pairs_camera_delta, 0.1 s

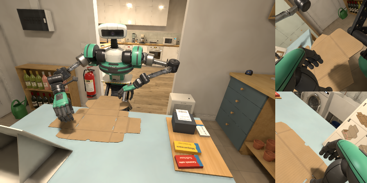R -373 133 716, 23 87 43, 35 34 -87, 62, tips 15 8 125, 21 86 125, 4 85 125, -12 86 122, -28 88 109. L -93 47 984, -22 87 43, 97 25 0, 62, tips 16 -9 125, 21 -86 125, 4 -86 125, -12 -86 122, -27 -88 109. Base. Camera 1341, 4 -90 -43

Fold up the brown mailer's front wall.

R: position x=+0 y=+0 z=+0 grip=-1 thumb thumb_x=+0 thumb_y=+0 thumb_z=+0 index index_x=+1 index_y=+0 index_z=+0 middle middle_x=+0 middle_y=+0 middle_z=+0 ring ring_x=+0 ring_y=+0 ring_z=+0 little little_x=+0 little_y=+0 little_z=+0 | L: position x=+0 y=+0 z=+0 grip=-6 thumb thumb_x=+50 thumb_y=-41 thumb_z=-12 index index_x=+2 index_y=-35 index_z=-10 middle middle_x=+0 middle_y=-31 middle_z=-1 ring ring_x=-1 ring_y=-19 ring_z=-1 little little_x=-2 little_y=-6 little_z=-2 | base forward=+0 left=+0 turn_left=+0.0
